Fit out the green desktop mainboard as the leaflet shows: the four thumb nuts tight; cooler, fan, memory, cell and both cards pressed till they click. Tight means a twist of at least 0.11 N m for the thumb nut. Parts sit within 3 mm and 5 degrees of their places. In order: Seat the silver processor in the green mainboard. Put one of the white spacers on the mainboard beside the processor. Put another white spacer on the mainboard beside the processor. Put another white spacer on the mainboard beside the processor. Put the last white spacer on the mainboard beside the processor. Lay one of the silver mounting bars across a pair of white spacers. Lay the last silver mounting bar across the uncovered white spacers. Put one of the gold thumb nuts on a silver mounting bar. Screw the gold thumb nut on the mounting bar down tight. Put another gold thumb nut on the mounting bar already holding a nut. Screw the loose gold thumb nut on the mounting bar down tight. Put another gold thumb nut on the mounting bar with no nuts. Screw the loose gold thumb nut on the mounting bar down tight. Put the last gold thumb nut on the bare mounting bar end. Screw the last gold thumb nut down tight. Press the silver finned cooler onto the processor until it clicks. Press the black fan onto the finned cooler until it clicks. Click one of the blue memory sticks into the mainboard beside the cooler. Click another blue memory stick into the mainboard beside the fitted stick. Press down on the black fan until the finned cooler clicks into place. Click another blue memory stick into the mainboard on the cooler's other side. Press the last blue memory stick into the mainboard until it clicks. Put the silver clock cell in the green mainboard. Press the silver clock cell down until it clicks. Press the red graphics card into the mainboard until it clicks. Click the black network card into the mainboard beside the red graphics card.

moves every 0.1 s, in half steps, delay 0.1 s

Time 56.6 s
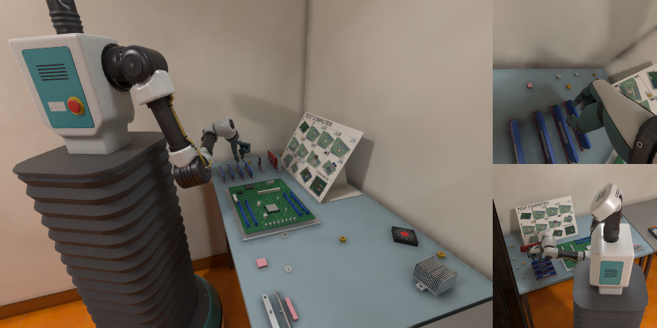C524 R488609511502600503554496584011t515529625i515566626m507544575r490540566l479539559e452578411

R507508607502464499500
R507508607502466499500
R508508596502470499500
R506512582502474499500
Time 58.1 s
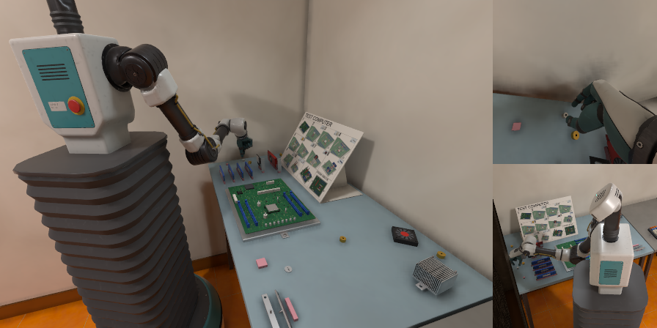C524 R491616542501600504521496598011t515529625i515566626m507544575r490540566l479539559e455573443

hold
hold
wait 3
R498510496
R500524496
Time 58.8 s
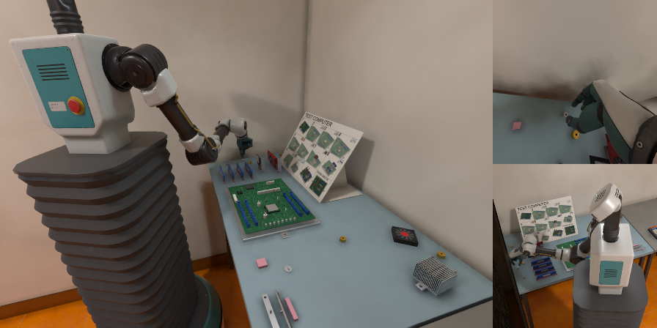C524 R491616542501600504521496598011t515529625i515566626m507544575r490540566l479539559e455573443

R499532494
R498528496
R496520497
R497514499
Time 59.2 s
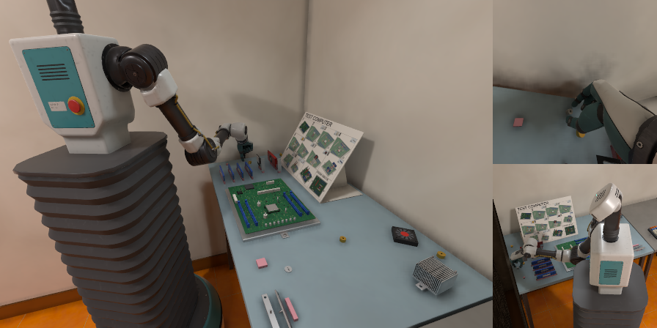C524 R491622541501600504521496598011t515529625i515566626m507544575r490540566l479539559e454573443

hold
hold
hold
Rt500506500i500493500
hold
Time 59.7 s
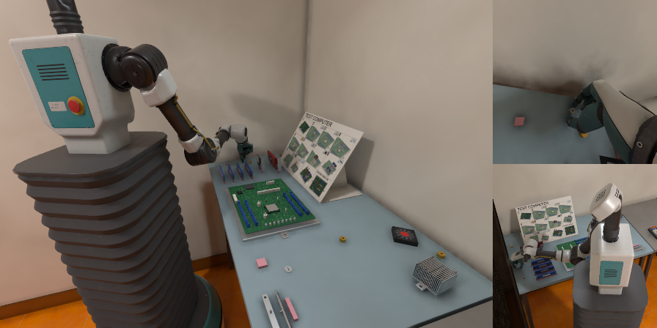C524 R491624541501600504521496598011t515529625i515565626m507544575r490540566l479539559e454573443

Rt500507499i501493499
Rt500507499i501493499
Rt500502500i500496500
Rt501505498i501495498m500500499r500500499
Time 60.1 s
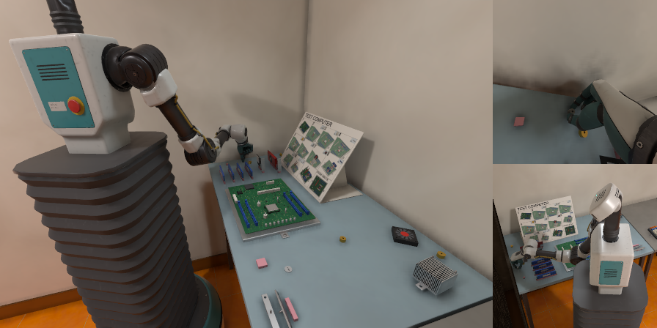C524 R491624541501600504521496598002t515534625i516558626m507544575r490540566l479539559e454573443

Rt501509497i502491497m500500497r500500497l500500498
Rt501511496i502490496l501500497
Rm500500497r500500497
Rm500500497r500500497l501501498
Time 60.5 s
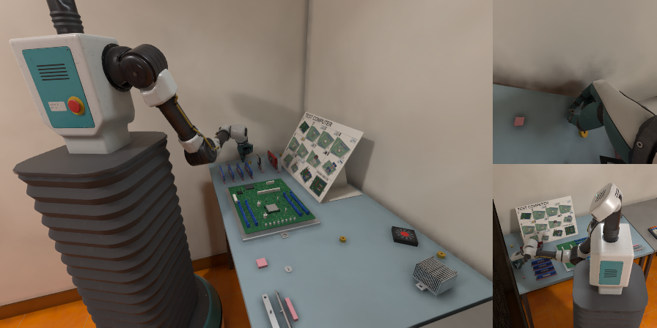C524 R491624541501600504521496598000t515535624i516557626m507544572r490540563l479539557e454573443

Rm500500497r500500497l500500498
Rm500500497r500500497l500500498
hold
R497494499m500500497r500501497l500501498
R499482498
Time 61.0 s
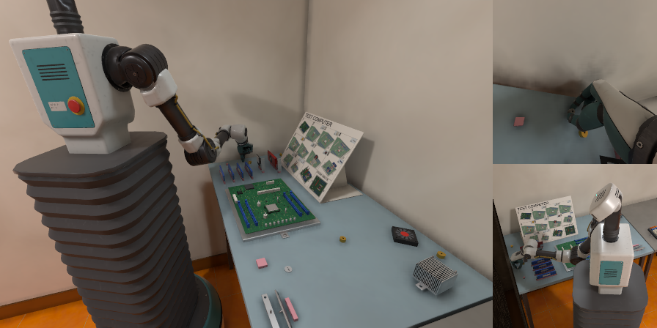C524 R491624541501600504521496598001t515535624i516557625m507544568r490540560l479540554e454573443

R498466496m500500497l500501498
R498444496m500500497r500501498l500501498
R496426495500498500500
R497410495
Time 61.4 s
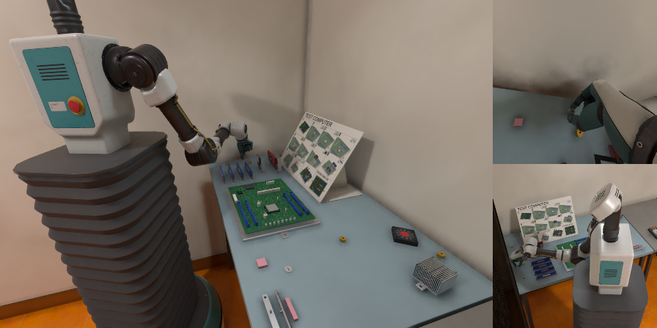C524 R491619541501600504521496598001t515535624i516557625m507544564r490541557l478541552e454573442

R497404493m500501499r499502499
R497412495500498500500
R496430495
R496460497
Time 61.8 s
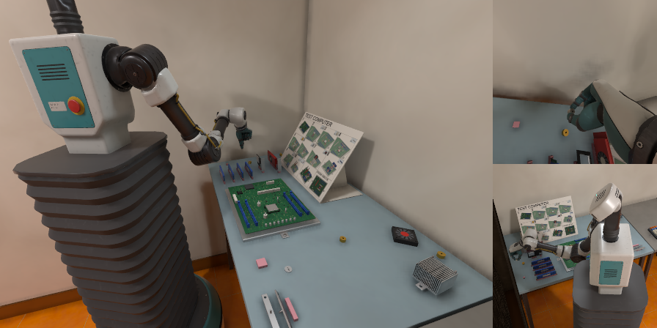C524 R491602540501600504520495598001t515535624i516557625m507545563r490543556l478542551e458572442

R497482499
hold
hold
hold
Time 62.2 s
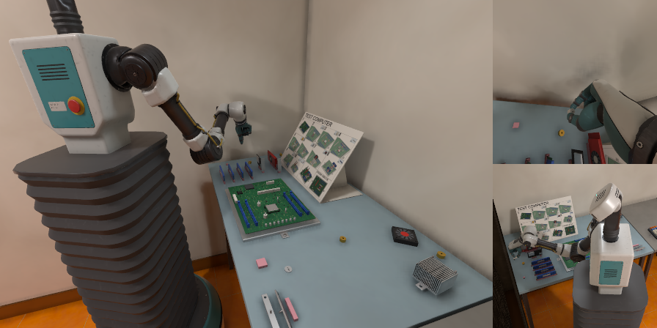C524 R490597540501600504519496598001t515535624i516557625m507545563r490543556l478542551e459572442

B499500497
B498500489
B495501476
B492502463
B488502451
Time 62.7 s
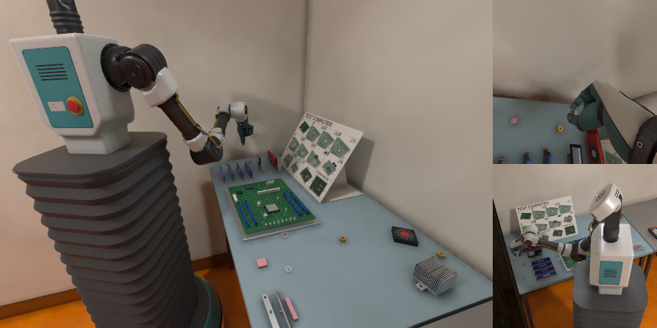C524 R494597536501600504522496597001t515535624i516557625m507545563r490543556l478542551e460572439

B486502441
B484503432
B483504426
Rt502510497 B482504421
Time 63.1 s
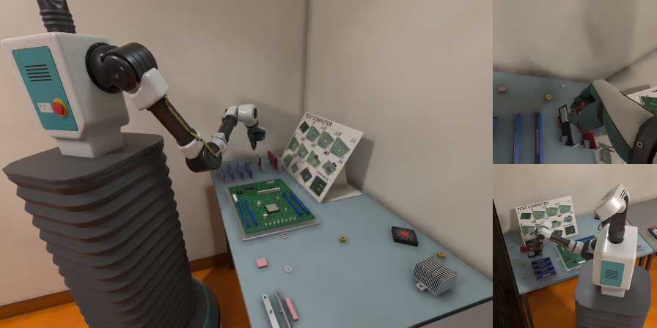C524 R509597511502600504538496593001t515535624i516557625m507545563r490543556l478542551e459572421

B482504417
B482504419
B482504421
B483504426
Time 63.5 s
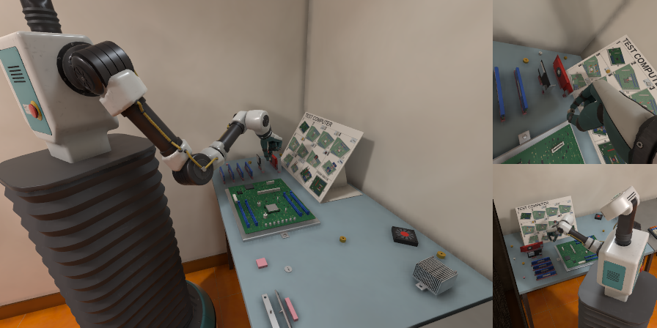C524 R523597474503600503558496582001t516535624i516557625m507545563r490543556l478542551e454572398

B485503432
B487503441
B489502451
B491502462
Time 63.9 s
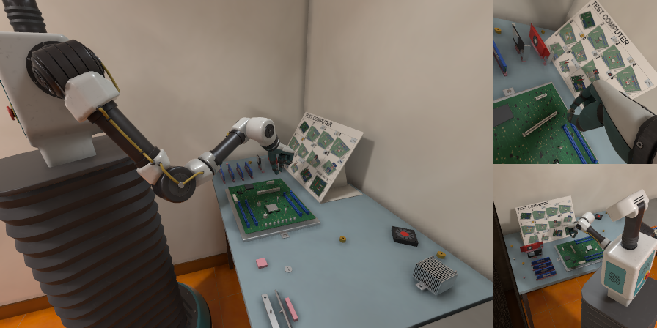C524 R527597440503600503573495569001t516535624i516557625m507545563r490543556l478542551e446572379

B494501476
B498500489
hold
hold
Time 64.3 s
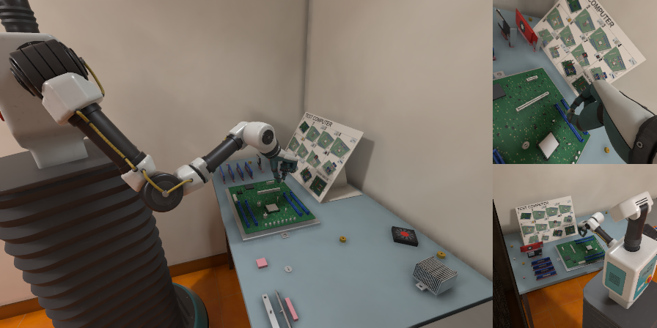C524 R527597426504600503578495563001t516535624i516557625m507545563r490543556l478542551e441572371

hold
hold
hold
hold
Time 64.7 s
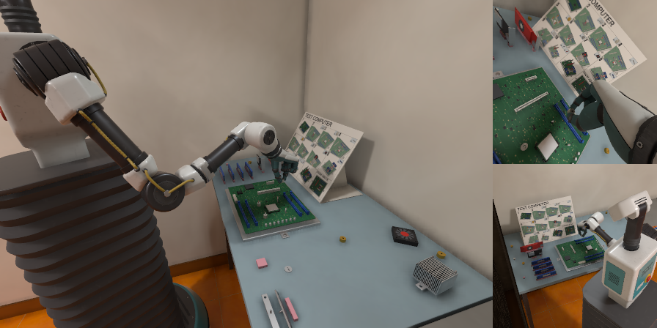C524 R528597426503600503578496563001t516535624i516557625m507545563r490543556l478542551e441572371

hold
hold
R491512500500498500500
R486530498500496500500
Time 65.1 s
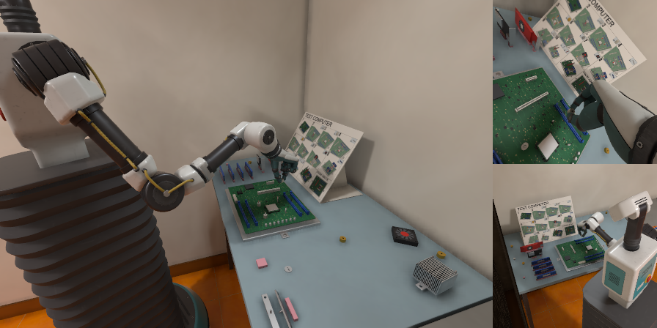C524 R528597426504600503578496563001t516535624i516557625m507545563r490543556l478542551e441572371

R479546497500494500500
R480548496500492500500
R483542497
R491530500
